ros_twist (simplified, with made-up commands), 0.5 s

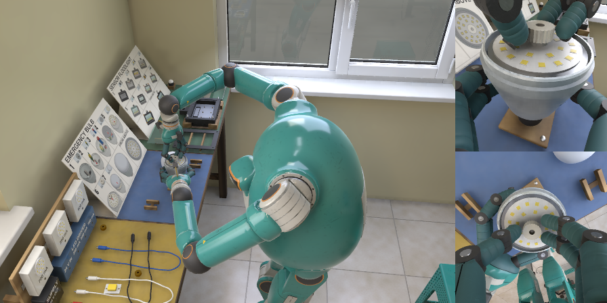R 449 -231 150, 1 -1 -100, -51 -86 1, 22, tips 0 -20 145, 12 19 147, -12 19 147. L 450 -231 84, 33 -91 -27, -94 -35 0, 70, tips 0 47 145, 12 -41 147, -12 -38 146. Base. Camera 25 1084 1244, 13 -77 -62, -99 -15 -2

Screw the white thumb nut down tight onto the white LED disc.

right_twist: {linear: {x: -0.004, y: 0.000, z: 0.000}, angular: {x: -0.02, y: 0.02, z: 2.17}}
right_gripper: {position: 0.022}
right_thumb: {thumb_x: 0.000, thumb_y: 0.000, thumb_z: 0.000}
right_index: {index_x: 0.000, index_y: 0.000, index_z: 0.000}
right_middle: {middle_x: 0.000, middle_y: 0.000, middle_z: 0.000}
left_twist: {linear: {x: 0.000, y: 0.000, z: 0.000}, angular: {x: 0.00, y: 0.00, z: 0.00}}
left_gripper: {position: 0.055}
left_thumb: {thumb_x: 0.000, thumb_y: 0.000, thumb_z: 0.000}
left_index: {index_x: 0.000, index_y: 0.000, index_z: 0.000}
left_middle: {middle_x: 0.000, middle_y: 0.000, middle_z: 0.000}
cmd_vel: {linear: {x: 0.000, y: 0.000}, angular: {z: 0.000}}
